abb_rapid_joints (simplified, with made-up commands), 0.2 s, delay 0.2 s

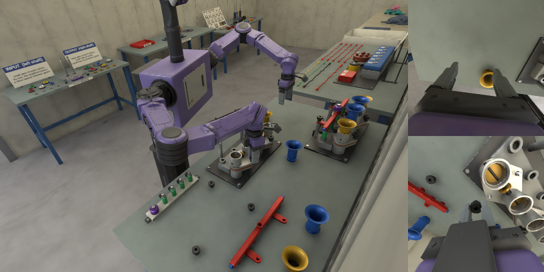R joints 90 47 83 115 -62 -101 -121, 444 -144 136, 1 -1 -100, -64 77 -1, 25. L joints 135 67 30 107 78 83 -11, 468 380 142, 0 0 -100, -27 -96 0, 78. Torso joints 812. Base. Camera 634 -841 781, -41 70 -59, 89 44 -10
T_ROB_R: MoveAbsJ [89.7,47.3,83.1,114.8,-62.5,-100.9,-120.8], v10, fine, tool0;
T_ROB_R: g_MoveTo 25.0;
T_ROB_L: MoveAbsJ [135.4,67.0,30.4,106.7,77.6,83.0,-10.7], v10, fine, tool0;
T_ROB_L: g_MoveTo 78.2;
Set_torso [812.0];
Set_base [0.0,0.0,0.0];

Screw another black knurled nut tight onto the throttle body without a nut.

T_ROB_R: MoveAbsJ [85.5,44.0,86.2,117.5,-64.0,-102.9,-143.2], v100, fine, tool0;
T_ROB_R: g_MoveTo 0.0;
T_ROB_L: MoveAbsJ [135.0,66.9,30.4,106.7,77.6,82.7,-10.5], v10, fine, tool0;
Set_torso [813.4];
